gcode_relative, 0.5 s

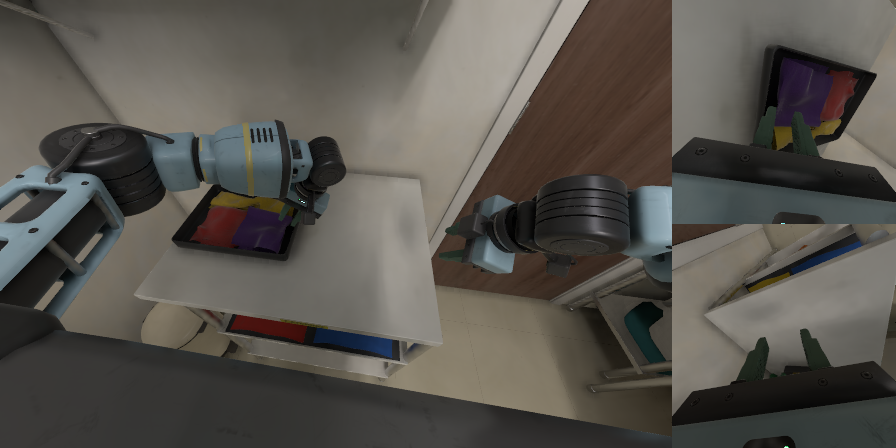R 466 -176 154, 42 25 -88, -90 24 -36, 45. L 540 188 87, 2 49 -87, 0 87 49, 23. Base. Head 8 50. Camera 177 11 518, 64 9 -76, 15 -99 0

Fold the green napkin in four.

T2 G91 G1 X0.8 Y-2.4 Z6.8 A-0.5 B-0.4 C-0.3 S23.2
